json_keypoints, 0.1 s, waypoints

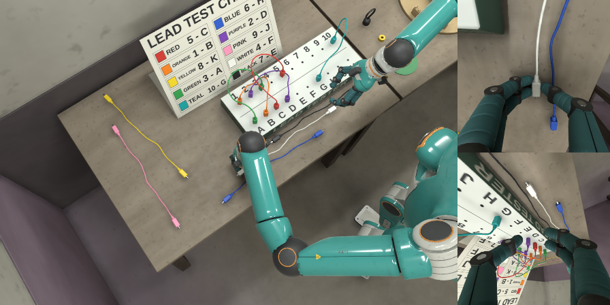R 457 -49 140, 36 34 -87, -68 73 0, 35, tips 0 -27 146, 12 26 147, -12 26 147. L 542 281 17, 6 4 -100, -96 27 -5, 11, tips 0 19 145, 12 -10 147, -12 -9 147. Base. Camera 320 608 1351, 21 -24 -95, -77 -64 0
{"right": {"points": [414.0, -90.6, 243.7, 476.1, -69.5, 139.5, 438.5, -29.3, 139.7], "thumb": [0.0, -26.5, 145.7], "index": [11.5, 25.6, 146.6], "middle": [-11.5, 25.6, 146.7]}, "left": {"points": [534.4, 276.5, 136.9, 527.2, 285.2, 16.4, 557.3, 276.8, 18.1], "thumb": [0.0, 18.9, 144.7], "index": [11.5, -9.7, 146.8], "middle": [-11.5, -9.3, 147.1]}, "base": [0.0, 0.0, 0.000]}

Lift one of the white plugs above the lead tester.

{"right": {"points": [411.5, -95.7, 241.8, 473.4, -74.5, 137.6, 436.2, -34.6, 137.8], "thumb": [0.0, -26.6, 145.7], "index": [11.5, 25.5, 146.5], "middle": [-11.5, 25.5, 146.7]}, "left": {"points": [533.7, 274.6, 143.5, 532.0, 281.8, 23.3, 551.2, 276.3, 24.4], "thumb": [0.0, 4.3, 138.7], "index": [11.5, 0.3, 141.7], "middle": [-11.5, 3.2, 142.1]}, "base": [0.0, -0.1, 0.000]}
